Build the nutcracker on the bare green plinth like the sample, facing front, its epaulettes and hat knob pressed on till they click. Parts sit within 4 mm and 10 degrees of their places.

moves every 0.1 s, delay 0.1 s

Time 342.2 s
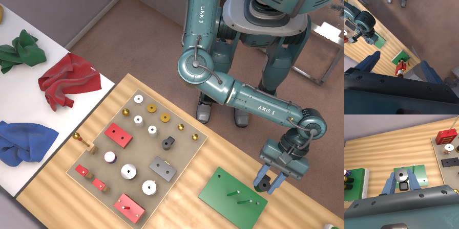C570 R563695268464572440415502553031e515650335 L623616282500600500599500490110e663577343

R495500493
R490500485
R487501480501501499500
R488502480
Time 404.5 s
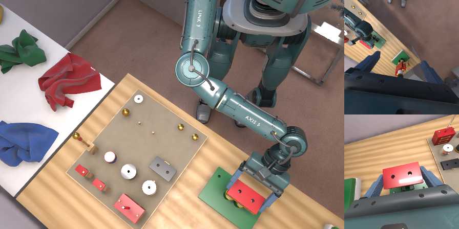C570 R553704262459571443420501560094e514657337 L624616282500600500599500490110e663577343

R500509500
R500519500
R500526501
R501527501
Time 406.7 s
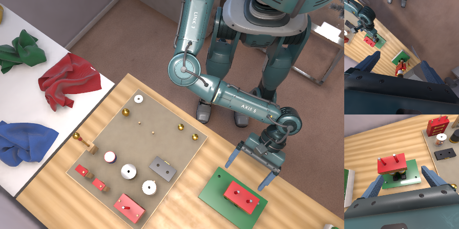C570 R553712279459571443420502560103e507664342 L624616282500600500599500490110e663577343

R461523525
R456524521
R453523517
R450522512
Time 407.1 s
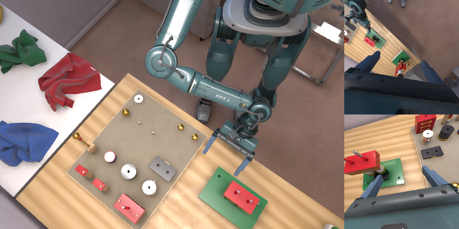C570 R537721290459571443420502560107e491667351 L624616282500600500599500490110e663577343

R449520508
R448519503
R447517498500501499500
R448517494
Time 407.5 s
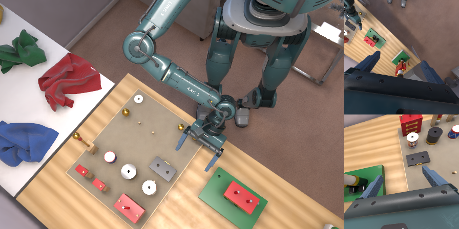C570 R515730294459571443420502560107e477666362 L624616282500600500599500490110e663577343

R454517491
R468517491
R482515493
R492509497
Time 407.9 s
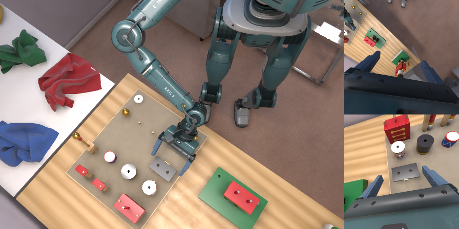C570 R496738290459572443420503561107e470664369 L623616282500600500599500490110e663577343

hold
hold
hold
R498506495
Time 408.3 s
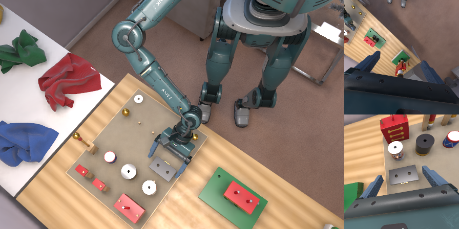C570 R494740290459572443421502561107e470664369 L624616282500600500599500490110e663577343

R495511492
R496514494
R499514497
R500512499
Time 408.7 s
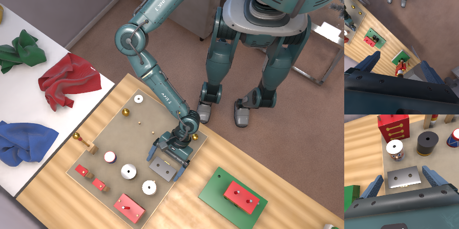C570 R493745287459572444421502561107e472666368 L624616282500600500599500490110e663577343

R500509500
hold
R500501500
hold
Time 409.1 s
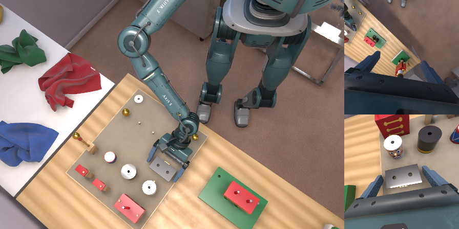C570 R493748287459572444421502561107e474668367 L624616282500600500599500490110e663577343

R500500500501500500473
hold
hold
hold
hold
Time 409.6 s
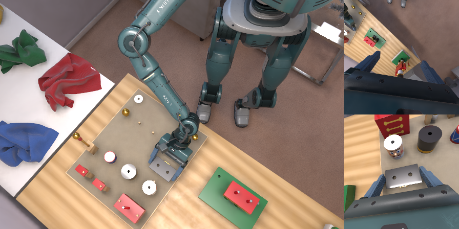C570 R493748287459572444421502561090e474668367 L624616282500600500599500490110e663577343

hold
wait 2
R500490500e496492498
R501479500
R506468499
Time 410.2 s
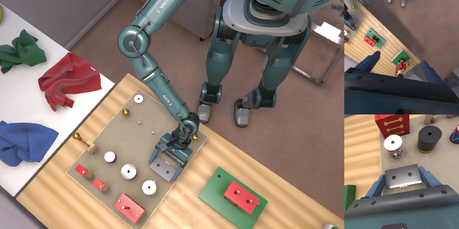C570 R493747287459572444420502561089e473667367 L624616282500600500599500490110e663577343

R513462499
R520459498
R527461498
R533463497
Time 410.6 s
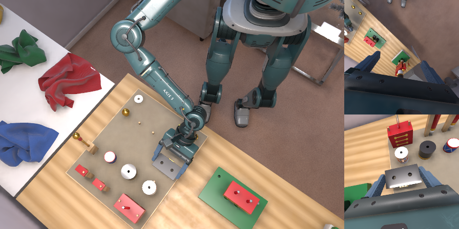C570 R498731287459572444420502560089e470661366 L624616282500600500599500490110e663577343

R538466496
R542469495
R545471495
R548474495
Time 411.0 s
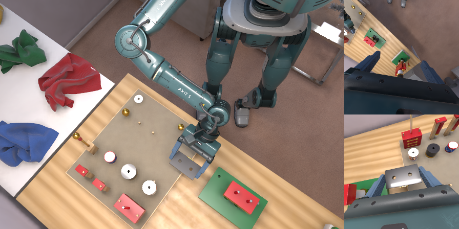C570 R513716285459572444420502560089e476659359 L624616282500600500599500490110e663577343

R549478494e532497473
R550481493
R551484492
R552487491
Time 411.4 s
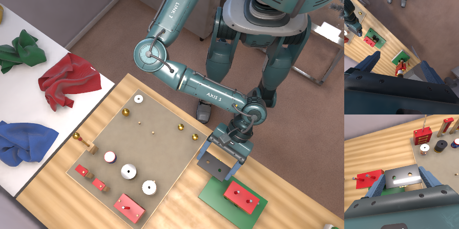C570 R535706283459572444420501560089e489658347 L624616282501600500599499490110e663577343

R550489488
R543492484
R533495482
R518497481
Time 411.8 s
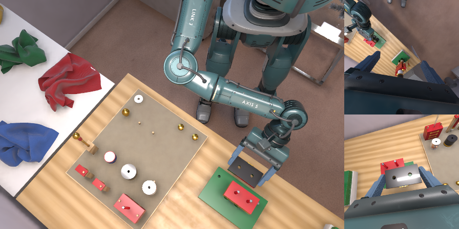C570 R556701278459573445420501561089e509658339 L624616282500600500599500490110e663577343

R504497483
R498498490
hold
hold
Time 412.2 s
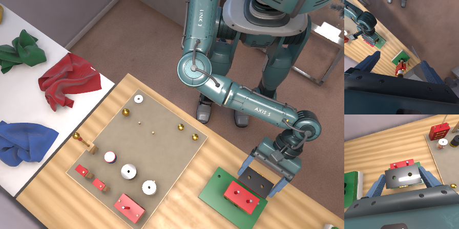C570 R560700271459573445420501560089e515656337 L624616282501600500599500490110e663577343

hold
R494500493
R489500485
R485501481500500499500
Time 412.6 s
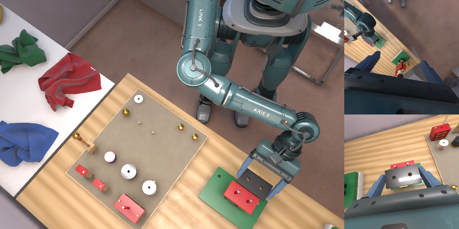C570 R558700269459573445420501560089e515656337 L624616282500600500599500490110e663577343

R486502481
R489503486
R494504492
R497506496
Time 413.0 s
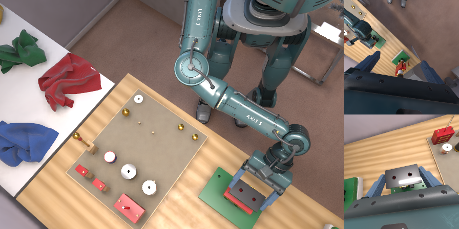C570 R553701262460573445420502560089e513655337 L624616282500600500599500490110e663577343

R499506499
R500506500
R500506500
hold
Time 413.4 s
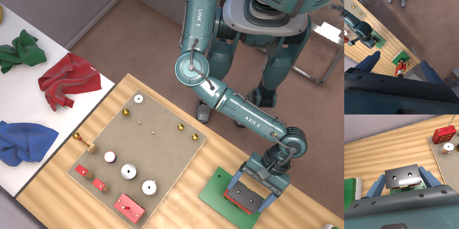C570 R553704262460573444420502560089e514656337 L624616282500600500599500490110e663577343

hold
hold
R500509500
R500518500
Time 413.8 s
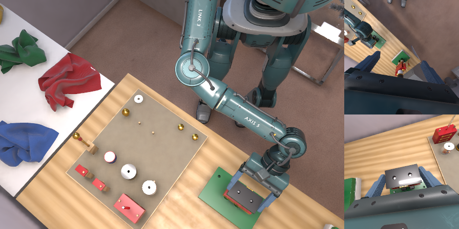C570 R553705262460573444420502560089e514656337 L624616282500600500599500490110e663577343

R500519501
R501513500
R501507500
R500504500500500500510
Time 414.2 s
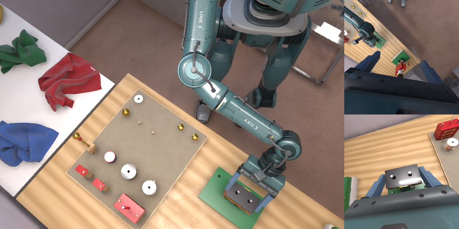C570 R553712262460573444420502560089e515659338 L624616282500600500599500490110e663577343

R500501500500500500507
hold
hold
hold
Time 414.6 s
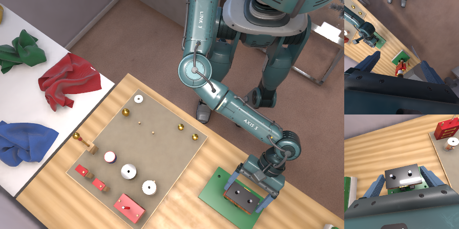C570 R553712262460573444420502560096e516660338 L624616282500600500599500490110e663577343

hold
R504492506
R508485512
R508481515
R503482517500499500500
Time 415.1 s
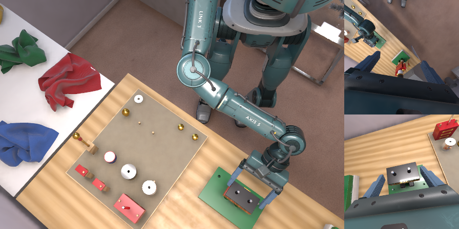C570 R555708265460573444420502560096e515659338 L624616282500600500599500490110e663577343

R492484518
R479486519500499500493
R467490519500498500500
R459494519500498500488e454493515
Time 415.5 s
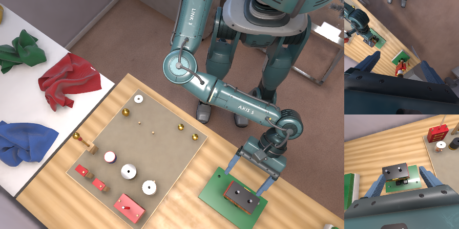C570 R550701273461573443419503559089e506657339 L624616282500600500599500490110e663577343

R454498519500498500500
R451501518501497501489
R449504518501496501500
R449506516500496500487
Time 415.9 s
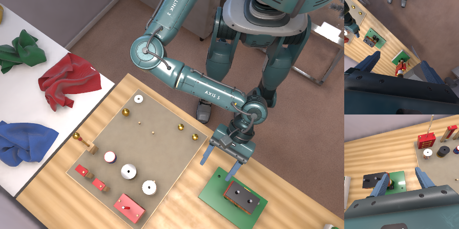C570 R529700281463572441416502555069e486655348 L624616282500600500599500490110e663577343

R450508515500497500500
R450510515500497500495
R450511514500496500500
R450513513500496501500
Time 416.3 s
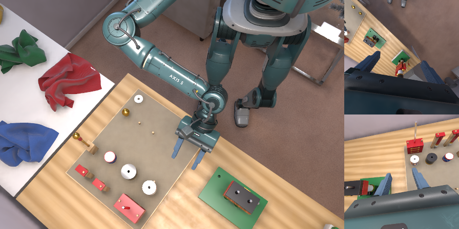C570 R507704288467572439414503550056e468652364 L624616282500600500599500490110e663577343

R450514513500496501500
R450515513500496500500
R450517512500496500500
R451519511500496500500
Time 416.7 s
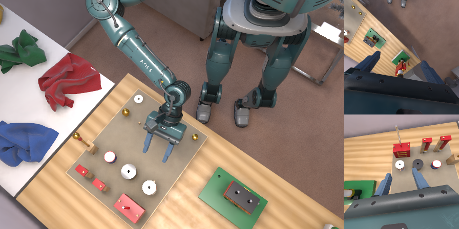C570 R486710293470572437411502545056e457647381 L624616282500600500599500490110e663577343

R452520511500496500500
R453522510500497500500
R454525509500497500500
R455527508500497500500
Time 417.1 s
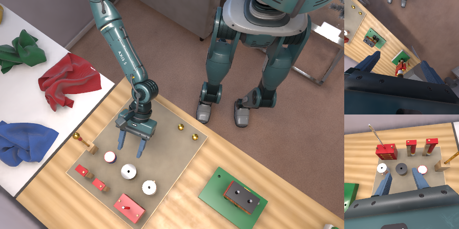C570 R465719297473571435408502540056e452644393 L624616282500600500599500490110e663577343

R460529507500497500500
R466529504
R478525501500499500500
R488519499
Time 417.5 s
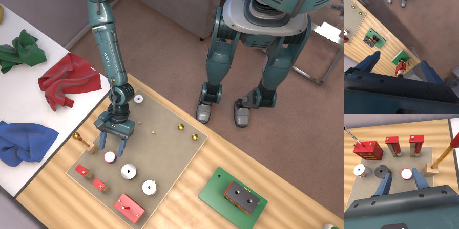C570 R448732300476571434407502537056e452645395 L624616282500600500599500490110e663577343

R495510499
R499503499
hold
hold
R499507495
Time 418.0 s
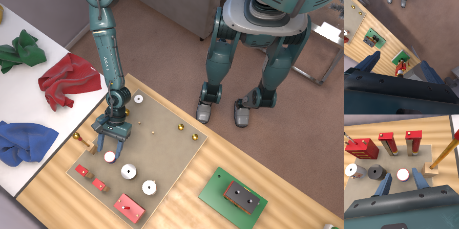C570 R447736299476571434407502537056e453648394 L624616282500600500599500490110e663577343

R497515491
R498520492
R498519496
R500515499
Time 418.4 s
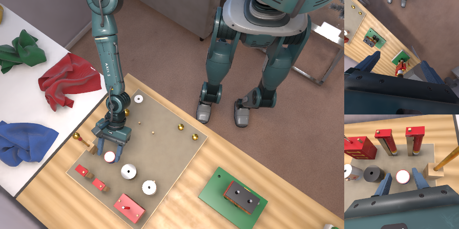C570 R446741297476571434407502537056e455652390 L624616282500600500599500490110e663577343

R500510501
R500505500
hold
hold
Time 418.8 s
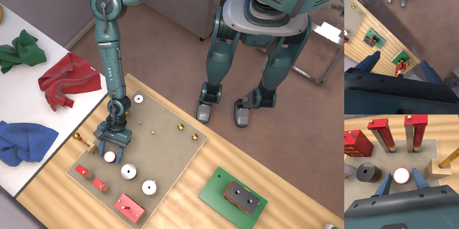C570 R446746297476571434407502537056e457655389 L624616282500600500599500490110e663577343

R500500501500500500473
hold
R500500500
hold
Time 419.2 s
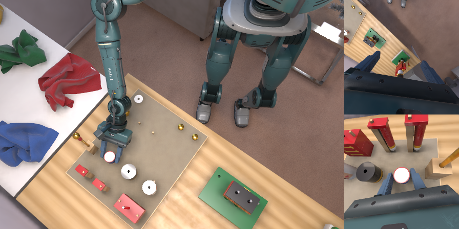C570 R446746297476571434407502537042e457655389 L624616282500600500599500490110e663577343

hold
hold
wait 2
R500491500
R502482500
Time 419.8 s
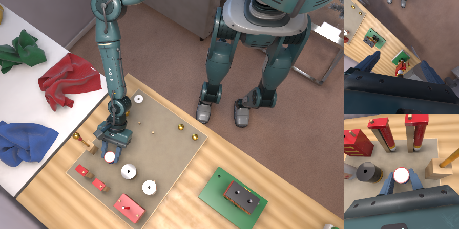C570 R446746297476571434407502537039e457655389 L624616282500600500599500490110e663577343

R508477500
R516477499
R526477497500499500500
R536479496
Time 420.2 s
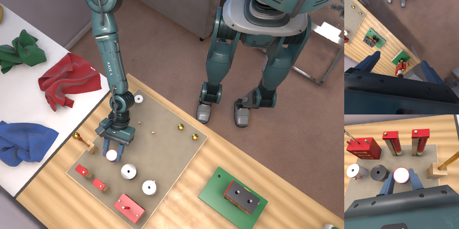C570 R451736296476571434407502536039e454650391 L624616282500600500599500490110e663577343

R544482496500499500500e500495494
R549485495500499500500
R552489495500498500500
R553492495
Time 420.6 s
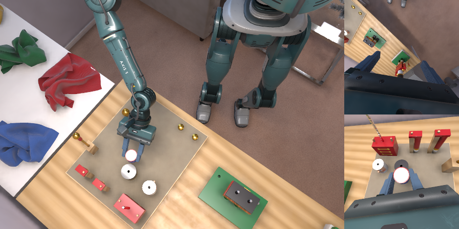C570 R470728294477571434406502535039e454648389 L624616282500600500599500490110e663577343

R552494495500498500500
R553496494
R553498494500498500500
R553499494
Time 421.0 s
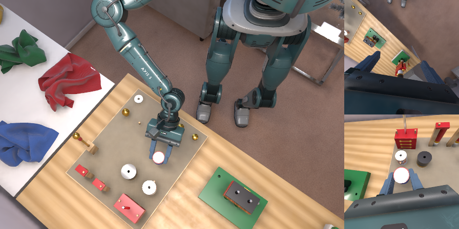C570 R493726292479572433405502532039e458653381 L624616282500600500599500490110e663577343

R552500494500498499500
R552502494
R552503494500498500500
R553503493e531515472
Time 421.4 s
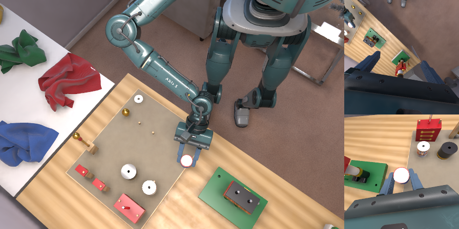C570 R516726290481572433405503530039e467660370 L624616282501600500599499490110e663577343

R553504492500498500500e534514472
R552505492499498500500e535514475
R551507492500498500500
R552507490500498500500
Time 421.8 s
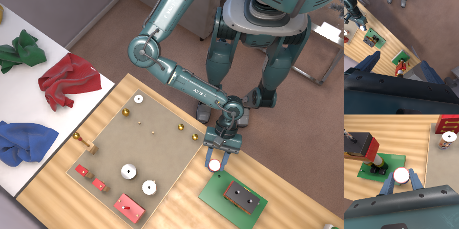C570 R539728287482572432404502528039e481667359 L624616282500600500599500490110e663577343

R552507489
R550508488500499500500
R548509486500498499500
R545509484
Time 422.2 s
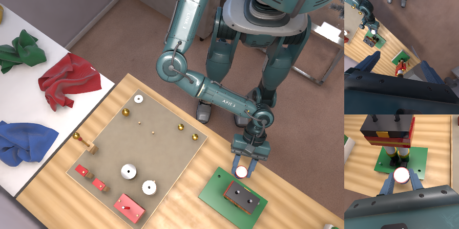C570 R561732282483572433403502526039e500672350 L624616282500600500599500490110e663577343

R537507482
R529505481500499500500
R517502481
R507500484
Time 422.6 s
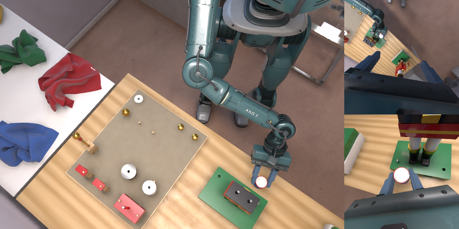C570 R576735274485572433403502524039e518674346 L624616282500600500599500490110e663577343

R501499491
hold
hold
hold
R497500491
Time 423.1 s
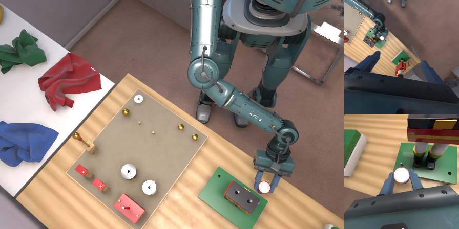C570 R576734271485572433403503524039e522673345 L624616282500600500599500490110e663577343

R495500481
R495501476
R495502477
R495503482
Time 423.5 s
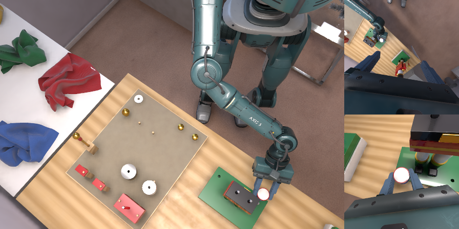C570 R575735264485572433403503524039e525671344 L624616282500600500599500490110e663577343

R497504489
R499505495
R500506498
R499506500
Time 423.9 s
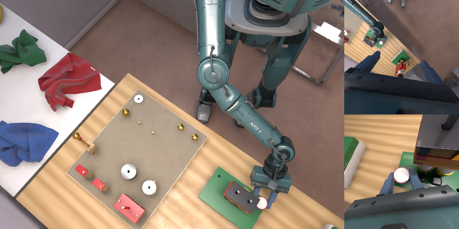C570 R573737258485572433403503524039e529671343 L624616282500600500599500490110e663577343

R500506501
hold
hold
hold
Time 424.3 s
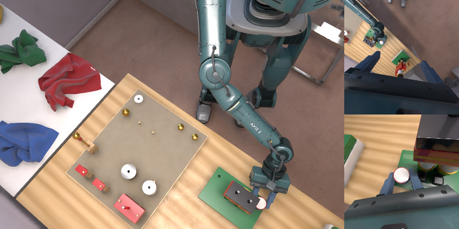C570 R573739259485572433403503524039e530671344 L624616282500600500599500490110e663577343

hold
hold
R500506500
R500510500
R500509500
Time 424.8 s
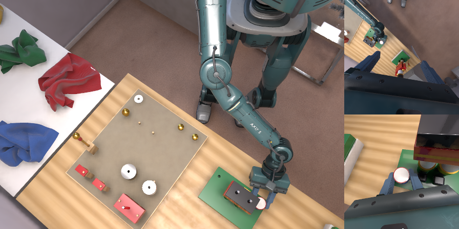C570 R573741259485572433403503524039e530672344 L624616282500600500599500490110e663577343

R500504499500500500510
R500501500500500500507
hold
hold
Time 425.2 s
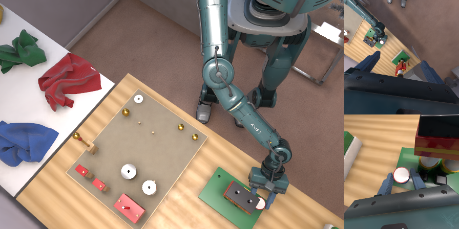C570 R573742259485572433403503524046e532672344 L624616282500600500599500490110e663577343

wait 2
R502493507
R503485514
R502481520
R500481523500501500500
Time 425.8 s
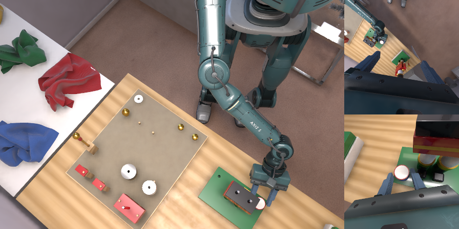C570 R574739262485572432403503524046e528672344 L624616282500600500599500490110e663577343

R495485524500502500500
R489491524500502500508e476499502
R480498524500503500500
R472502522500503501511
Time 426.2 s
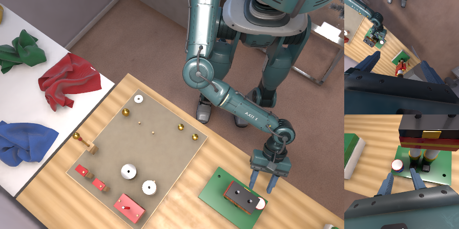C570 R572732272484572433403503526051e517672345 L624616282500600500599500490110e663577343

R464506520500504501500
R458507516500504500510
R452508513500505500500
R449507509500506500512
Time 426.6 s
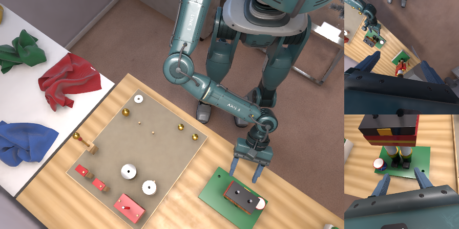C570 R557734280480572433405502531071e503674350 L624616282500600500599500490110e663577343

R448505504500506500500
R447503501501506500513
R447501498501506500500
R447499495500506500514
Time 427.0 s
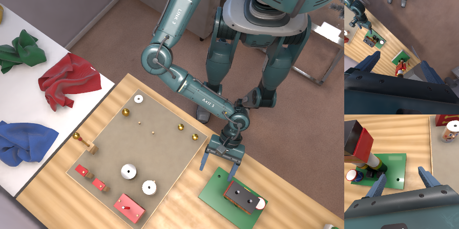C570 R535736283474572435408502539091e488672357 L624616282500600500599500490110e663577343

R448495492500506500500
R448493490500507500504
R449491488500507500500
R450489485500506501500
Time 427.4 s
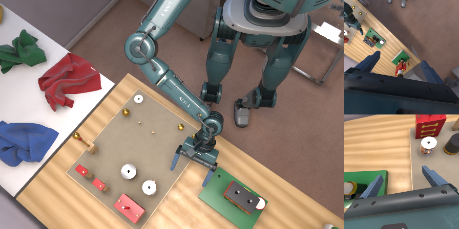C570 R512735280469572438412502548106e478667362 L624616282500600500599500490110e663577343

R451487483500505501500
R452486481500505500500
R454486479500505500500
R457487478500505500500
